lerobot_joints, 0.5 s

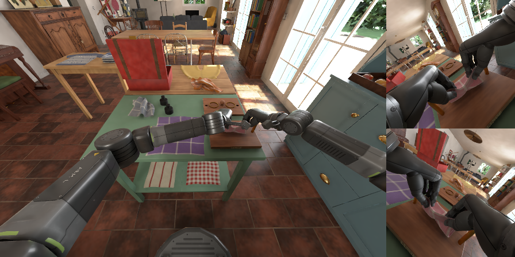R joints 64 63 -64 101 68 -33 23, 580 -249 89, 24 31 -92, 90 29 33, 0, tips 15 36 126, 22 51 126, 4 51 127, -12 47 122, -28 49 110. L joints 77 3 -82 81 24 -57 74, 579 -173 89, 25 -31 -92, -90 28 -33, 0, tips 15 -36 125, 22 -50 125, 4 -49 127, -12 -47 122, -28 -49 109. Torso joints 238. Base. Head 0 40. Camera 123 -3 528, 70 0 -71, 0 -100 0
{"right_j1.pos": 63.9, "right_j2.pos": 62.8, "right_j3.pos": -64.0, "right_j4.pos": 100.6, "right_j5.pos": 68.4, "right_j6.pos": -32.9, "right_j7.pos": 23.1, "right_grip.pos": 0, "right_thumb_x.pos": 15.4, "right_thumb_y.pos": 36.5, "right_thumb_z.pos": 126.3, "right_index_x.pos": 21.7, "right_index_y.pos": 50.8, "right_index_z.pos": 125.7, "right_middle_x.pos": 4.0, "right_middle_y.pos": 50.8, "right_middle_z.pos": 127.3, "right_ring_x.pos": -12.4, "right_ring_y.pos": 47.4, "right_ring_z.pos": 121.9, "right_little_x.pos": -27.8, "right_little_y.pos": 49.2, "right_little_z.pos": 109.6, "left_j1.pos": 77.2, "left_j2.pos": 2.9, "left_j3.pos": -81.6, "left_j4.pos": 80.9, "left_j5.pos": 23.8, "left_j6.pos": -57.3, "left_j7.pos": 74.0, "left_grip.pos": 0, "left_thumb_x.pos": 14.8, "left_thumb_y.pos": -36.4, "left_thumb_z.pos": 125.3, "left_index_x.pos": 22.1, "left_index_y.pos": -49.7, "left_index_z.pos": 125.5, "left_middle_x.pos": 4.0, "left_middle_y.pos": -49.4, "left_middle_z.pos": 126.5, "left_ring_x.pos": -12.3, "left_ring_y.pos": -46.9, "left_ring_z.pos": 121.7, "left_little_x.pos": -27.9, "left_little_y.pos": -49.0, "left_little_z.pos": 109.5, "t1.pos": 238.2, "forward.pos": 0.0, "left.pos": 0.0, "turn_left.pos": 0.0, "pan.pos": -0.1, "tilt.pos": 40.1}

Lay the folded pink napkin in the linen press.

{"right_j1.pos": 61.5, "right_j2.pos": 63.4, "right_j3.pos": -65.5, "right_j4.pos": 101.7, "right_j5.pos": 68.6, "right_j6.pos": -34.0, "right_j7.pos": 22.3, "right_grip.pos": 0, "right_thumb_x.pos": 17.0, "right_thumb_y.pos": 62.3, "right_thumb_z.pos": 117.2, "right_index_x.pos": 20.2, "right_index_y.pos": 40.2, "right_index_z.pos": 121.5, "right_middle_x.pos": 4.7, "right_middle_y.pos": 41.9, "right_middle_z.pos": 122.7, "right_ring_x.pos": -12.4, "right_ring_y.pos": 47.8, "right_ring_z.pos": 121.8, "right_little_x.pos": -27.8, "right_little_y.pos": 49.2, "right_little_z.pos": 109.6, "left_j1.pos": 74.6, "left_j2.pos": 2.8, "left_j3.pos": -82.7, "left_j4.pos": 81.5, "left_j5.pos": 26.1, "left_j6.pos": -58.1, "left_j7.pos": 72.4, "left_grip.pos": 0, "left_thumb_x.pos": 16.8, "left_thumb_y.pos": -58.3, "left_thumb_z.pos": 117.4, "left_index_x.pos": 19.8, "left_index_y.pos": -37.1, "left_index_z.pos": 120.6, "left_middle_x.pos": 4.4, "left_middle_y.pos": -42.3, "left_middle_z.pos": 122.9, "left_ring_x.pos": -12.3, "left_ring_y.pos": -46.9, "left_ring_z.pos": 121.7, "left_little_x.pos": -27.9, "left_little_y.pos": -49.0, "left_little_z.pos": 109.5, "t1.pos": 238.1, "forward.pos": 0.0, "left.pos": 0.2, "turn_left.pos": 0.0, "pan.pos": 0.0, "tilt.pos": 40.0}
